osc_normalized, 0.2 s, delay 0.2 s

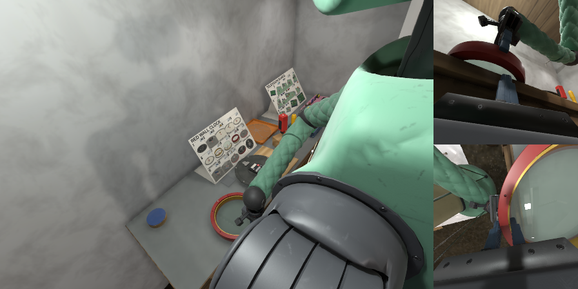R 371 -71 32, 0 0 -100, 100 -1 0, 20. L 379 -94 -36, 46 -13 88, -27 -96 0, 0. Base. Camera 68 314 888, 61 -52 -60, -72 -67 -16

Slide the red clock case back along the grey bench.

[0.134, -0.002, 0.000, 0.000, 0.000, 0.000, 1.00, 0.000, 0.000, 0.000, 0.000, 0.000, 0.000, 1.00, 0.000, 0.000, 0.000]
